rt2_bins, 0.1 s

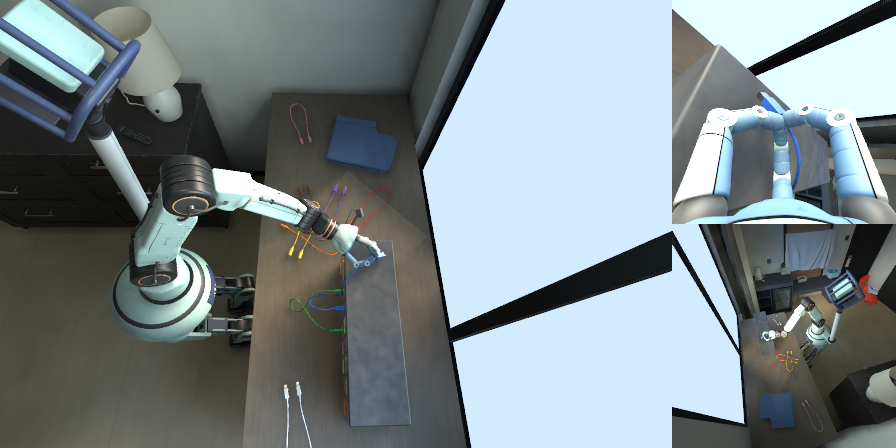R 602 -101 283, 76 -55 -34, -33 -78 54, 1, tips 0 -8 130, 8 2 134, -9 1 134. Base. Camera 369 -411 1208, 13 43 -89, 98 -20 5

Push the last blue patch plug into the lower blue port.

0 128 127 127 128 128 128 255 128 128 128 128 128 128 128 128 128 128 128 128
